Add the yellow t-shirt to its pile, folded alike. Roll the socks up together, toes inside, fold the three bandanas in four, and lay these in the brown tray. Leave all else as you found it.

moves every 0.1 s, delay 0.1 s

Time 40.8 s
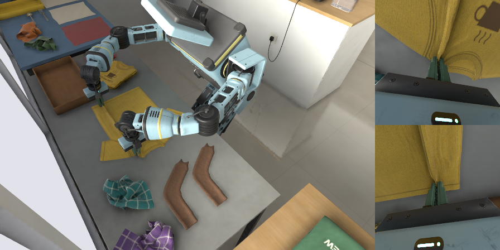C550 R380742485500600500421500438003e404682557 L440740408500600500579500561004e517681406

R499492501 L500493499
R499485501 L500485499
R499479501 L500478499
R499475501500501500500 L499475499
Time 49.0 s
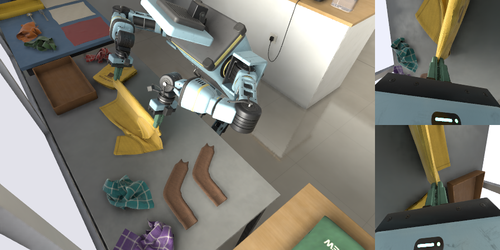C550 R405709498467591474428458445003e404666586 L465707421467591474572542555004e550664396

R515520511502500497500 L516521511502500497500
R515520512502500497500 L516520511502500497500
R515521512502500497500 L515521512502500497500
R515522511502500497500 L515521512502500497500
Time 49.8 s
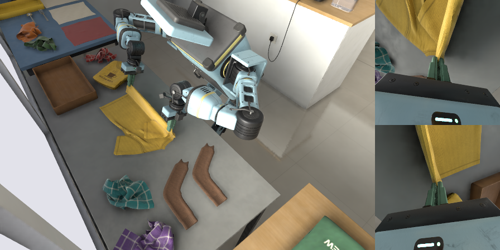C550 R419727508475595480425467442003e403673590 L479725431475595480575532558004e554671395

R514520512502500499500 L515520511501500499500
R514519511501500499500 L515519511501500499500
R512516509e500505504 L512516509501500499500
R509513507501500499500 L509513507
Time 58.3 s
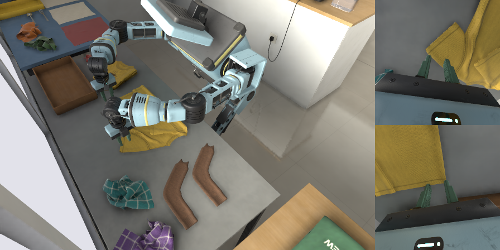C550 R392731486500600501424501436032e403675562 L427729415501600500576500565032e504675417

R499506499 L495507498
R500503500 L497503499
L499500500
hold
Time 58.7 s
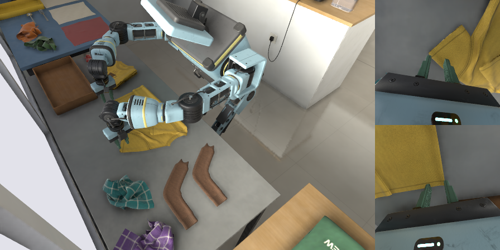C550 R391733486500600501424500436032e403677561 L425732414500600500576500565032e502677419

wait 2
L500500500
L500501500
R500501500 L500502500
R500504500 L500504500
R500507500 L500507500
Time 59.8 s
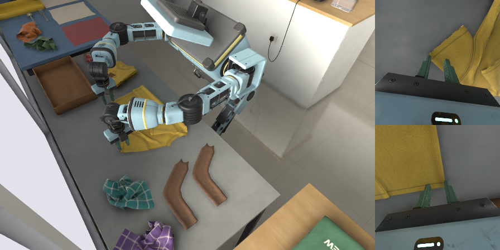C550 R391737486500600501423500436032e403678561 L425736414500600500576500565032e502679419

R499507500 L500508501
R499504500 L500505500501501500500
L500503500
L500501500
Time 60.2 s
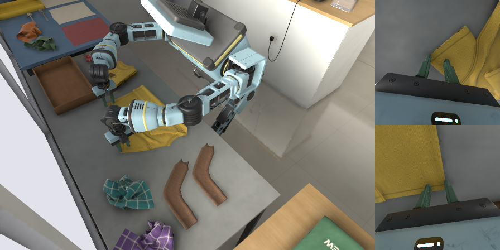C550 R391740486500600500424500436032e403679562 L425739414500600500577500564032e502681419

R500500500
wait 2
R500501500 L500501500
R500502500 L500502500
R500503500 L500503500
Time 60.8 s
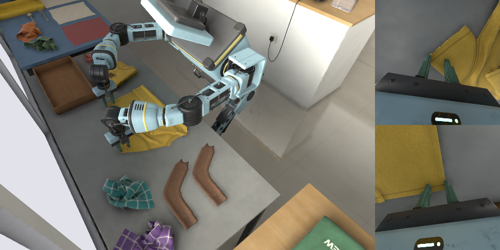C550 R391741486500600500423500436032e403679562 L425739414500600501577499564032e502681419

R500503500 L500503500
R500504500 L500504500
R500504500
R500504500 L500504500500500500500
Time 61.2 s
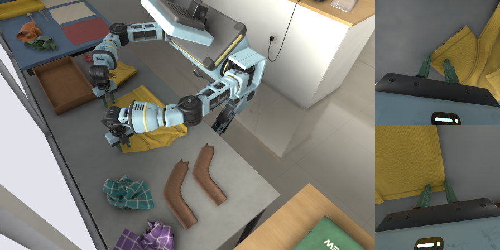C550 R391741486500600500423499436032e403680562 L425740414500600501577500564032e502681419

hold
hold
hold
R500504500500500500493 L500504500500500500494
hold
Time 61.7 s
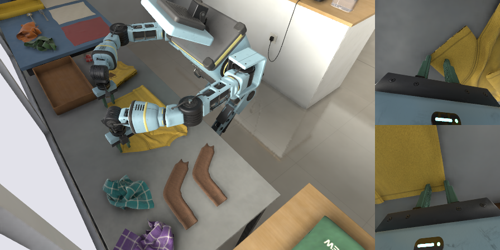C550 R391741486500600500423500436032e403680562 L425740414499600500577500564032e502681419

L500504500500500499500
hold
R500504500500500500494 L500504500500500499493
hold
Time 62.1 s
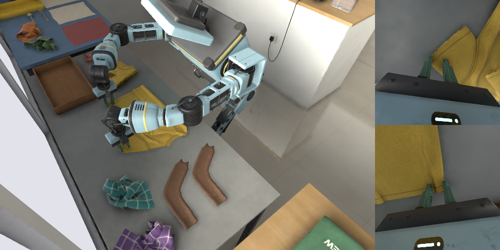C550 R391741486500600500423500436020e403680562 L425740414500600500577500564020e502681419

L500504500500500500500
hold
R499504500500500500493 L500504500500500500494
hold
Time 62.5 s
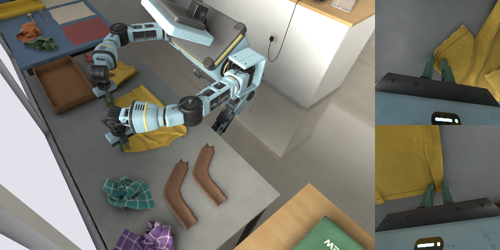C550 R391741486500600500424500436014e403680562 L425740414499600500576500564014e502681419

R499503500 L500504499500500499497
hold
R499504500500500500493 L500504500500500500495
R500504500500500500494 L500504500500500500495
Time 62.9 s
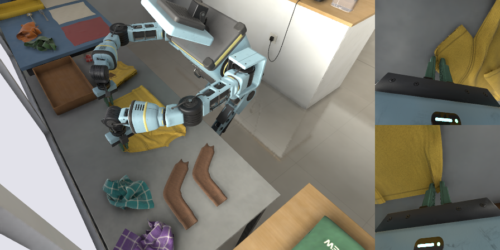C550 R391741486500600500424500436007e403680562 L425740414500600500576500565005e502681419

R500504500500500500495 L500504499500500500495
hold
hold
hold
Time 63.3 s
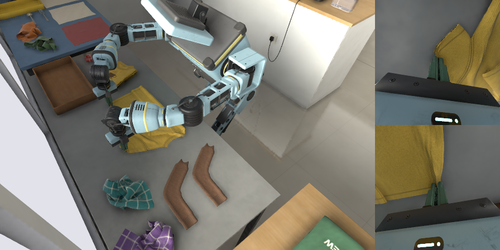C550 R391741486500600499424499436004e403680562 L425740414499600500576501565002e502681418

hold
hold
R499503500
L500504500500500499500
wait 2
L500503500
R499502500 L500500500
R500500500501500500500 L500495500
R500498501 L501490500
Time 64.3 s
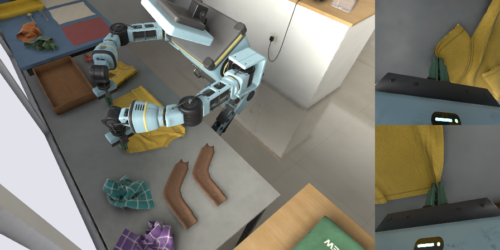C550 R391741486500600499424499436004e403680562 L425740414500600500576500565002e502681419

R500495501 L502485502
R501493501 L504483503
R501494501 L505482504499500500500
R502495501499500501500 L505482504498500501500
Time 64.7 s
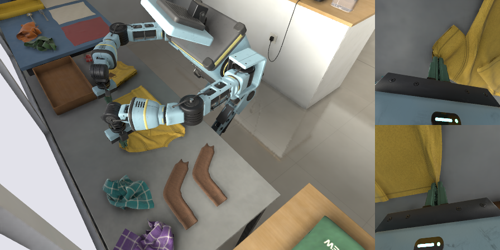C550 R391740486500600500424500436004e403679562 L426734415500600500576500565002e503679418

R502495501498500503500 L506483505498500503500
R503496502497500504500 L508483507498500503500
R503496502496500504500 L510484508497500503500
R503497503497500503500 L511485509497500504500
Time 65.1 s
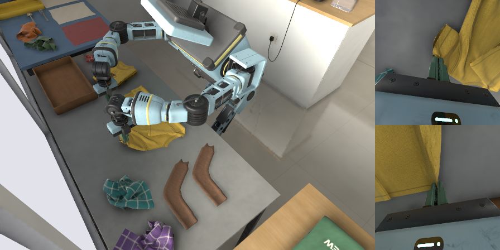C550 R392737487496600497424495436004e403678564 L429726417496600497576505564002e507674414

R503497503497500503500 L512487510497500504500e516488489
R504497502497500504500 L512489510497500503500
R503498503497500504500 L513492510498500503500
R503498503497500503500 L513493510498500503500
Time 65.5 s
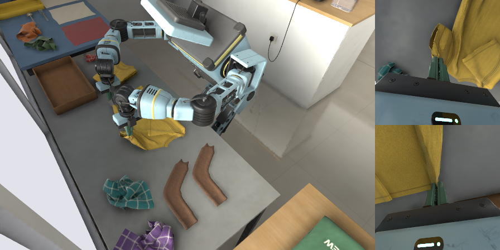C550 R394736488491599492424488436004e402677569 L434721422491599492576512564002e514670410

R503499502497500503500 L513494511498500503500
R503498502497500503500 L513495511497500503500
R503499503498500503500 L513496511497500503500
R503499503498500503500 L514496512498501503500
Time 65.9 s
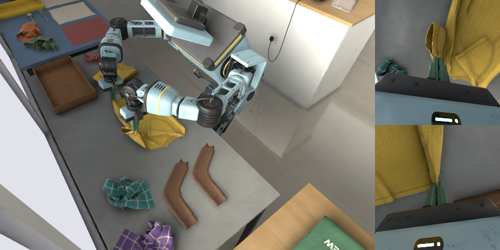C550 R395735489486598488425482437004e402677572 L439718426486598488575518563002e519668406

R503499503498499503500 L515496512498500503500
R503499502497500503500 L515497512498500503500
R503500502498500503500 L512498511498500502500
R502500502498500502500 L510499509498500501500e506494498
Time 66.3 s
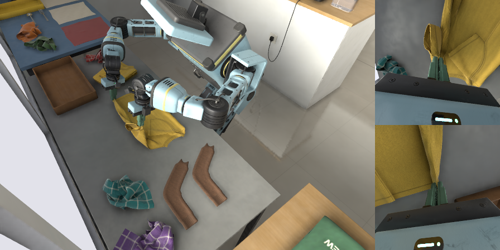C550 R396735490482597485426476437004e402677575 L446716432481597484574524562002e524667404

R501500501499500501500 L507500506499500501500
L504500503
R500500500500500501500 L502500501
hold
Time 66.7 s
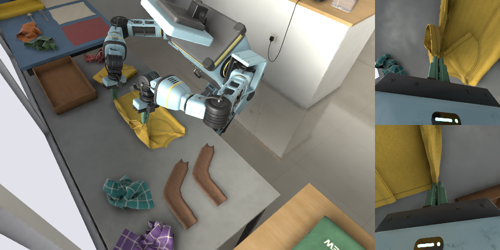C550 R397735491480596483426474438004e402677576 L449716435480596483574527562002e526666403

hold
hold
hold
hold
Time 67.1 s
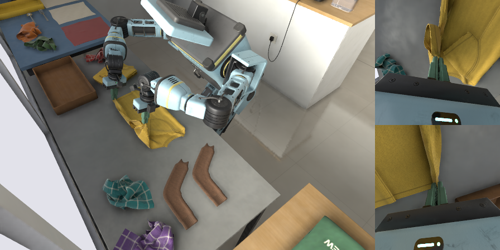C550 R397735491479596483426473438004e402677577 L449716435480596483574526562002e526666403

hold
L500500500499500501500
hold
L500500500500500500500
hold
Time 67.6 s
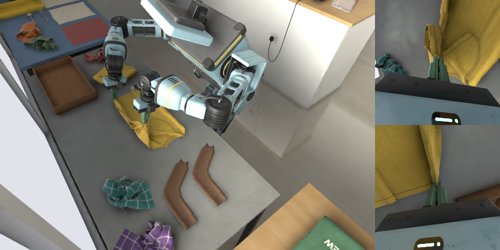C550 R397735491479596483426473438004e402677577 L449716435479596482574527562002e526666403

hold
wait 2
R501500500 L501500501
R501500500499500501500 L502501502
R501500501 L505501503499500501500
